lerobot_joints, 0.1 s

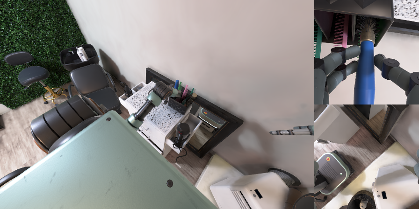R joints 50 13 68 33 -110 47, 654 -253 223, 13 37 -92, 75 -64 -15, 126, tips 0 -75 146, 12 74 147, -12 74 147. L joints 2 13 117 4 -72 -75, 575 308 152, 73 10 -67, -15 99 -1, 16, tips 0 17 145, 12 -16 146, -12 -16 146. Torso joints 884. Camera 109 50 699, 44 40 -80, 67 -74 0
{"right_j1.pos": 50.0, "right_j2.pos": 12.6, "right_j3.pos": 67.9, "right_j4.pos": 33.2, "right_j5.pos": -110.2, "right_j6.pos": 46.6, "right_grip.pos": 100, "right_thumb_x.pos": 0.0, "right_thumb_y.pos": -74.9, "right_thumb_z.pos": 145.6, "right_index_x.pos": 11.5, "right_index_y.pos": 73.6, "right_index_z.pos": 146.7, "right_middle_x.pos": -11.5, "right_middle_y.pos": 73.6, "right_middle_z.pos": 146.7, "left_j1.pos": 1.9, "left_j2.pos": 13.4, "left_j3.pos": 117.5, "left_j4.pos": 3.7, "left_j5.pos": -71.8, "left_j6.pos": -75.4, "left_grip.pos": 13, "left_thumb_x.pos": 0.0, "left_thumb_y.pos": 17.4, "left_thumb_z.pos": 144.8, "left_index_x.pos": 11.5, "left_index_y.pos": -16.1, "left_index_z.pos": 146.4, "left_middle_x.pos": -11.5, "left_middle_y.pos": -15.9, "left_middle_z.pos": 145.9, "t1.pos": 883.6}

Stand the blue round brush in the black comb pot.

{"right_j1.pos": 50.0, "right_j2.pos": 12.6, "right_j3.pos": 67.9, "right_j4.pos": 33.2, "right_j5.pos": -110.2, "right_j6.pos": 46.6, "right_grip.pos": 100, "right_thumb_x.pos": 0.0, "right_thumb_y.pos": -74.9, "right_thumb_z.pos": 145.6, "right_index_x.pos": 11.5, "right_index_y.pos": 73.6, "right_index_z.pos": 146.8, "right_middle_x.pos": -11.5, "right_middle_y.pos": 73.6, "right_middle_z.pos": 146.8, "left_j1.pos": 1.9, "left_j2.pos": 13.4, "left_j3.pos": 117.4, "left_j4.pos": 3.7, "left_j5.pos": -71.8, "left_j6.pos": -75.4, "left_grip.pos": 14, "left_thumb_x.pos": 0.0, "left_thumb_y.pos": 19.0, "left_thumb_z.pos": 144.9, "left_index_x.pos": 11.5, "left_index_y.pos": -17.7, "left_index_z.pos": 146.4, "left_middle_x.pos": -11.5, "left_middle_y.pos": -17.5, "left_middle_z.pos": 145.9, "t1.pos": 883.6}
